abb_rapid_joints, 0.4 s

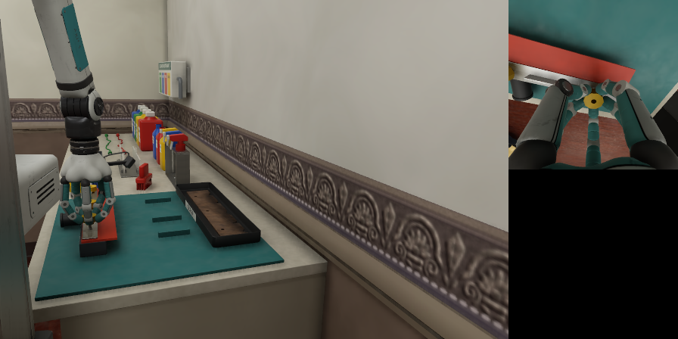R joints 15 23 135 0 22 -167, 411 -91 84, 0 0 -100, -89 46 0, 24, tips 0 -18 146, 19 -5 146, 13 17 146, -12 17 147, -19 -6 146. Torso joints 739. Camera -502 -309 411, 96 -17 -23, -17 -99 3
MoveAbsJ [14.6,22.9,134.9,-0.1,22.3,-167.3], vmax, fine, tool0;
g_MoveTo 23.9;
Set_thumb [0.0,-18.3,145.6];
Set_index [18.5,-5.2,146.4];
Set_middle [12.6,16.9,145.5];
Set_ring [-11.6,16.8,146.6];
Set_little [-18.7,-6.2,145.5];
Set_torso [738.9];

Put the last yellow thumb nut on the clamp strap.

MoveAbsJ [14.5,24.2,134.8,-0.2,21.1,-165.7], vmax, fine, tool0;
g_MoveTo 9.4;
Set_thumb [0.0,4.7,131.0];
Set_index [-16.4,1.9,120.4];
Set_middle [-10.5,-8.1,121.5];
Set_ring [10.8,-13.2,119.1];
Set_little [11.3,7.6,122.5];
